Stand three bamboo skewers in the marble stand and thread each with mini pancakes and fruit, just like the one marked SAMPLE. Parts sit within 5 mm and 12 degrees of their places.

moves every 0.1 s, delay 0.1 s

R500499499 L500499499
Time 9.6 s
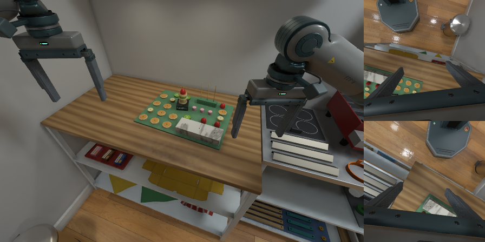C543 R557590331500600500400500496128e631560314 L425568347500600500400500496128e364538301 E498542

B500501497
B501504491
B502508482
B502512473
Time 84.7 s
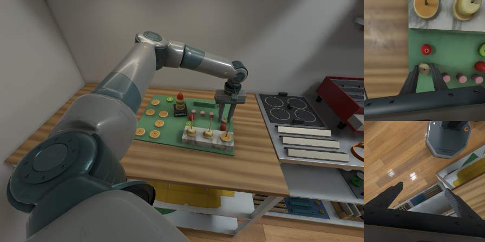C545 R616589253500600500432500573128e652559186 L554643394500600500400500501034e474550381 E547544

hold
hold
hold
L499487496
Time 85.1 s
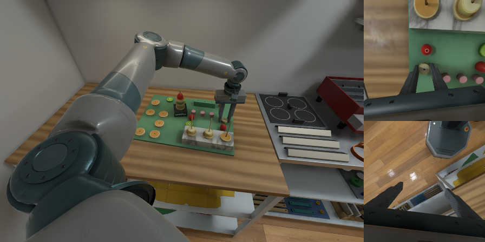C545 R616589253500600500432500573128e652559186 L554643394500600500400500501034e473550381 E547544

L498474492
L496460481e493477499
L494454471
L493451462
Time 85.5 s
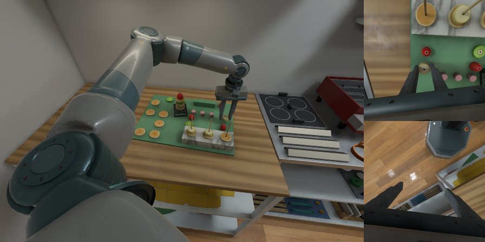C545 R616589253500600500432500573128e651559185 L553635390501600500400501501034e471547380 E547544

L493451459
L493451458
L493451457
L492453455
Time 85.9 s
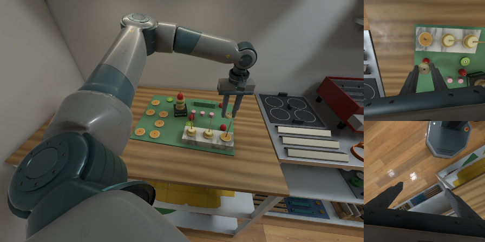C545 R616589253500600500432500573128e652559186 L552618377501600501400501501034e467538380 E547544

L492458454e500475495
L492469457
L493482463
L495492475499500501500
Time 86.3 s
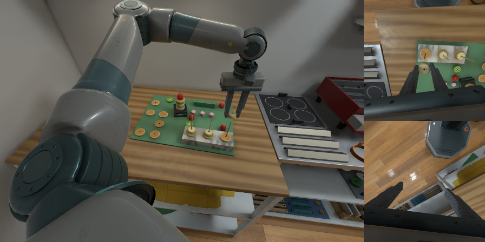C545 R616589253500600500432500573128e652559186 L549606363501600501400501501034e465530379 E547544

hold
hold
hold
hold
L499504499
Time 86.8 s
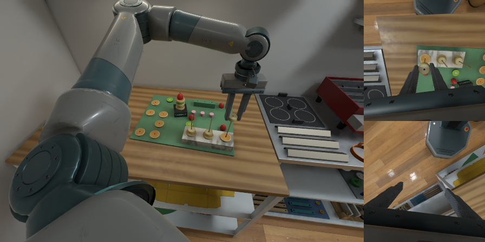C545 R616590253500600500432500573128e652559186 L548605358500600500400500501034e466528378 E547544

L499509499
L499513499
L499515499
L499520500
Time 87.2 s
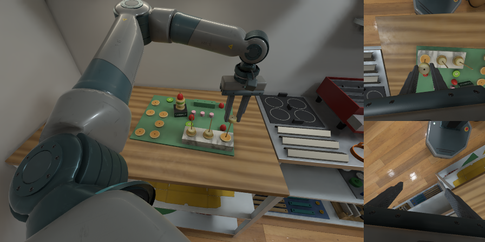C545 R616590253500600500432500573128e652559186 L548607358500600500400500501034e466530378 E547544

L498526500
L498533500
L498538500e506518503
L498540500e505519503
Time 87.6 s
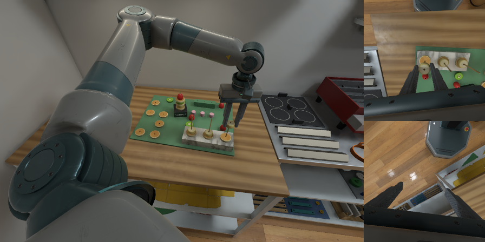C545 R616590253500600500432500573128e652559186 L548616358500600500400500501034e467534379 E547544

L498538500e507517502
L498530500e504515502
L499521500500500500512
hold
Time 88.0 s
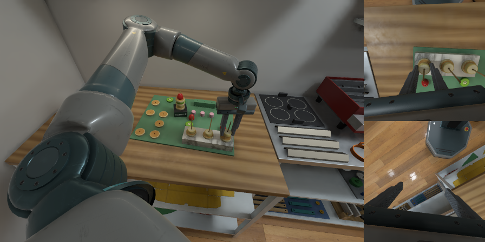C545 R616589253500600500432500573128e652559186 L548629358500600500400500501034e468540380 E547544

L499504499
hold
hold
hold
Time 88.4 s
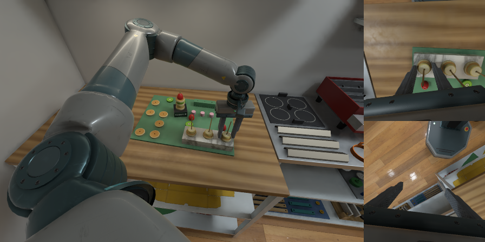C545 R616589253500600500432500573128e652559186 L548632359499600500400500501046e469541380 E547544

L500486499
L499472500
L497454500
L493444501500500500513
L487438504e482472495
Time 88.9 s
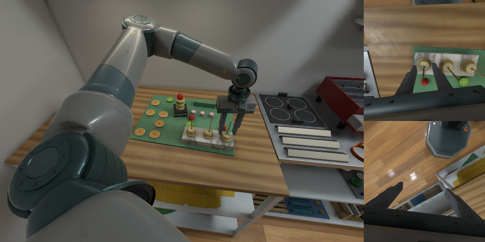C545 R616589253500600500432500573128e651559186 L547624359500600500400500501046e467538380 E547544

L479442507
L465458513
L452477518
L442491522
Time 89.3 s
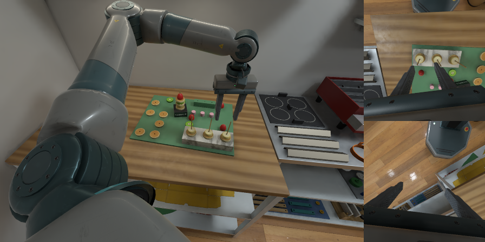C545 R616589253500600500432500573128e651559186 L541605361500600500400500501059e458530379 E547544

L438498524e437514493
L437502523e437517490
L438508522e440519487
L441517521e445524486
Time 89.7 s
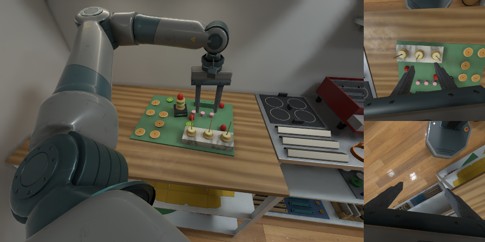C545 R617589253500600500432500573128e652559186 L522604369501600500400501501059e437534376 E547544

L445526521e450526485
L447533520e452526483
L448536519
L448536519
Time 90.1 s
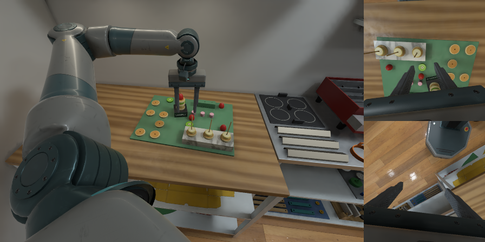C545 R617590253500600500432500573128e652559186 L503612376500600499400500501059e418543371 E547544

L448536518
L448536519
L449535518
L456530516
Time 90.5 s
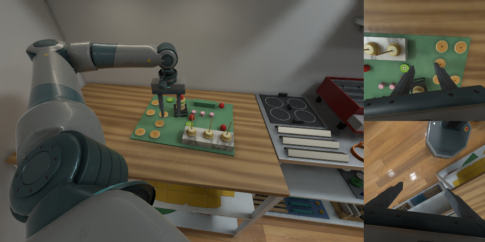C545 R617589253500600500432500573128e652559186 L486624383500600499400500501059e403552363 E547544

L465523512
L480513507501500500500
L490506503
hold
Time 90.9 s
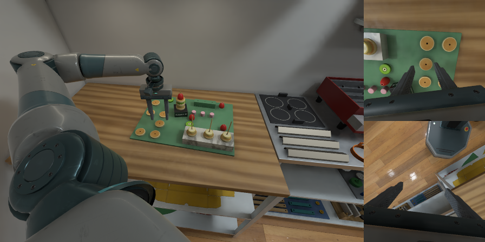C545 R617589253500600500432500573128e652559186 L473633388500600499400500501059e395556357 E547544

hold
hold
L500511498
L500523498
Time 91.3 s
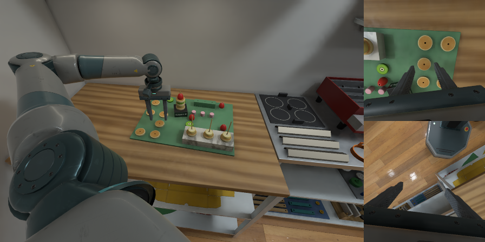C545 R617589253500600500432500573128e652559186 L472634388500600500400500501059e394556356 E547544

L500527498
L500523499
L500513499
L500506499
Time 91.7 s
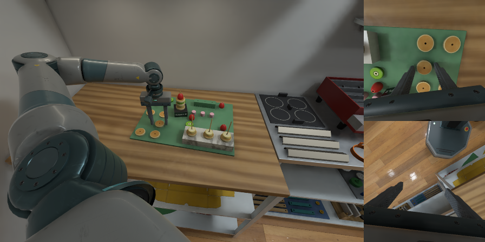C545 R617589253500600500432500573128e652559186 L472642388500600500400500501059e395557357 E547544

hold
L500499499501500500486
hold
hold
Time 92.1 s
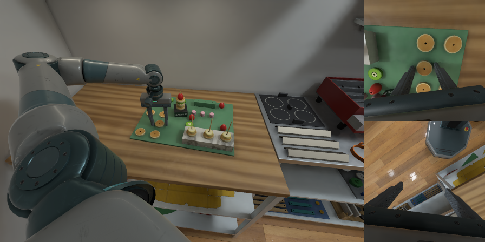C545 R617589253500600500432500573128e652559186 L472643388500600500400500501047e395557357 E547544

L500499499500500500500
hold
L500499498500500500497
hold
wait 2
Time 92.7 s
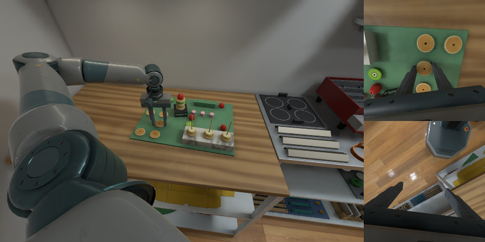C545 R617589253500600500432500573128e652559186 L472643388500600500400500501047e395557357 E547544

L503486497
L509472494
L521458488
L533452481
L541450476
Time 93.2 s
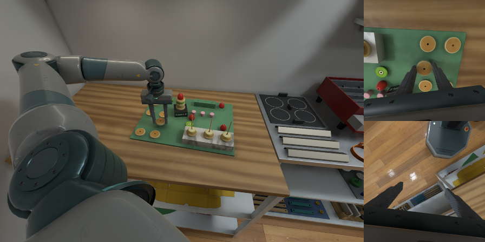C545 R617589253500600500432500573128e652559186 L475636387500600500400500501047e396556358 E547544

L544449474e533479522
L544449473e535474522
L544450473
L546455471
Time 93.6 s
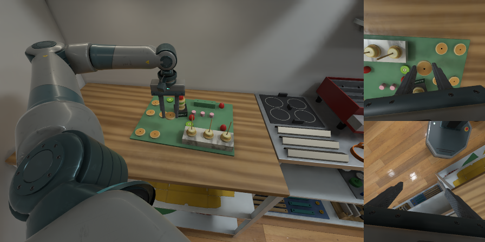C545 R617590253500600500432500573128e652559186 L489620379500600501400500501047e405550364 E547544

L548461471
L545473473
L537485477
L523494485
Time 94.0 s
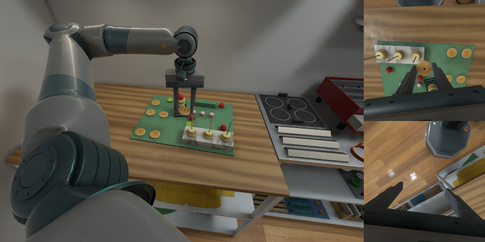C545 R617589253500600500432500573128e652559186 L505606370500600501400500501047e420540371 E547544

L511497492
hold
hold
hold
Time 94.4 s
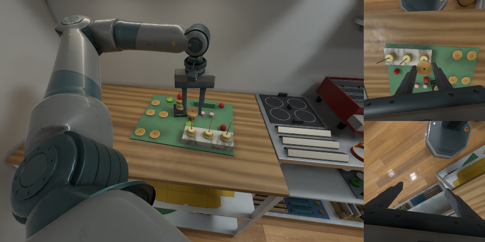C545 R617589253500600500432500573128e652559186 L511605366500600500400500501047e426538374 E547544

hold
L500504499
L500509499
L499513499e502502501
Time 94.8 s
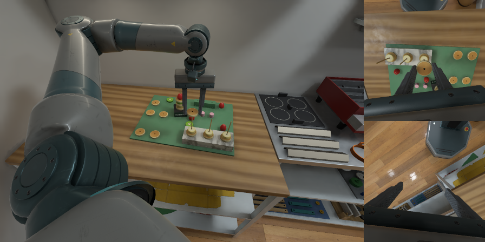C545 R617589253500600500432500573128e652559186 L511606366500600500400500501047e426538374 E547544

L499515499e502502501
L500522498e502506502
L500530498e504510503
L500539498e505511503
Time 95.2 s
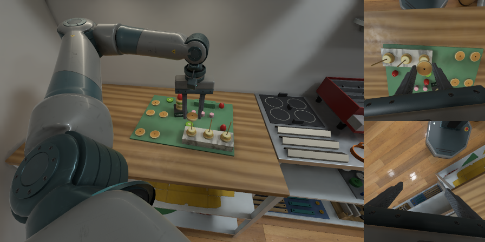C545 R617589253500600500432500573128e652559186 L511612366500600500400500501047e426540374 E547544

L500542499
L500536498
L500525498500500500512
L500513498
